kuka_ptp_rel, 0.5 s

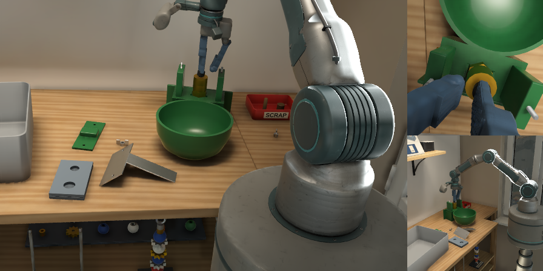R joints -25 49 75 1 54 20, 636 284 186, 2 2 -100, -8 100 2, 14. Torso joints 311. Base. Camera -701 149 741, 86 8 -50, 14 -99 9

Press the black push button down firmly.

PTP_REL {A1 0.04, A2 -0.61, A3 -0.37, A4 -0.01, A5 0.96, A6 -0.03}
